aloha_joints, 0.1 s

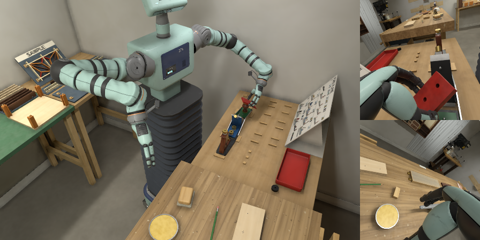R joints 30 114 -28 118 -122 73 -137, 397 -465 420, 0 0 -100, 87 -50 0, 81, tips 13 -10 103, 18 89 104, 3 90 105. L joints -5 68 -18 89 139 -75 -31, 280 386 116, -35 -37 -86, -72 69 0, 43, tips 14 -11 105, 20 -67 105, 5 -67 106. Torso joints 432. Base. Camera 935 -827 1081, -56 54 -63, 72 70 -5
[-0.093, 1.188, -0.313, 1.545, 2.426, -1.301, -0.539, 0.53, 0.014, -0.011, 0.105, 0.020, -0.067, 0.105, 0.005, -0.067, 0.106, 0.525, 1.984, -0.485, 2.055, -2.121, 1.278, -2.383, 1.00, 0.013, -0.010, 0.103, 0.018, 0.089, 0.104, 0.003, 0.090, 0.105, 0.432, 0.000, 0.000, 0.000]

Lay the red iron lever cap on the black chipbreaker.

[-0.202, 1.179, -0.260, 1.624, 2.381, -1.090, -0.454, 0.35, 0.016, -0.029, 0.102, 0.019, -0.057, 0.104, 0.005, -0.058, 0.104, 0.525, 1.985, -0.486, 2.055, -2.120, 1.275, -2.382, 1.00, 0.013, -0.010, 0.103, 0.018, 0.089, 0.104, 0.003, 0.090, 0.105, 0.432, 0.000, 0.000, 0.000]
